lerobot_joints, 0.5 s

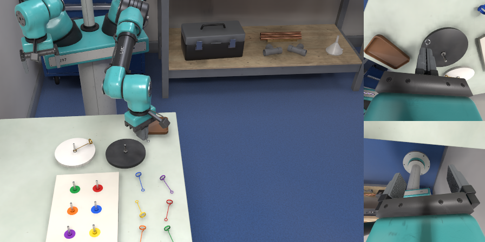R joints -9 22 111 -25 53 26, 556 -262 1029, 0 0 -100, 0 -100 0, 94. L joints -19 77 37 -22 72 51, 832 4 867, 3 2 -100, 41 -91 0, 1. Camera 1929 -286 1887, -71 28 -65, 35 94 2
{"right_j1.pos": -9.2, "right_j2.pos": 22.2, "right_j3.pos": 111.3, "right_j4.pos": -25.2, "right_j5.pos": 52.7, "right_j6.pos": 25.7, "right_grip.pos": 100, "left_j1.pos": -19.3, "left_j2.pos": 77.2, "left_j3.pos": 37.3, "left_j4.pos": -21.7, "left_j5.pos": 72.1, "left_j6.pos": 50.8, "left_grip.pos": 1}

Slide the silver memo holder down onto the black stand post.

{"right_j1.pos": -9.2, "right_j2.pos": 22.2, "right_j3.pos": 111.3, "right_j4.pos": -25.2, "right_j5.pos": 52.7, "right_j6.pos": 25.7, "right_grip.pos": 100, "left_j1.pos": -24.5, "left_j2.pos": 77.6, "left_j3.pos": 41.0, "left_j4.pos": -23.4, "left_j5.pos": 68.6, "left_j6.pos": 57.8, "left_grip.pos": 0}
